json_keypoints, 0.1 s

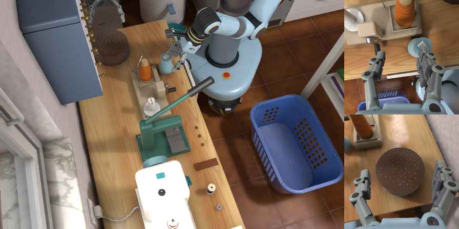R 609 -107 129, 42 69 -59, 87 -50 4, 104. L 501 188 119, 43 -21 -88, -50 -87 -3, 60. Camera 972 783 1161, -29 -36 -89, -81 59 2
{"right": {"points": [558.8, -189.2, 199.7, 555.7, -75.9, 126.2, 663.2, -137.5, 131.4]}, "left": {"points": [450.3, 213.2, 224.8, 481.4, 153.0, 117.9, 521.6, 222.5, 120.6]}}

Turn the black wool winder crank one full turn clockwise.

{"right": {"points": [558.9, -189.2, 199.6, 555.8, -76.0, 126.1, 663.3, -137.5, 131.3]}, "left": {"points": [463.3, 234.7, 216.0, 496.9, 195.6, 103.3, 522.1, 252.4, 108.3]}}
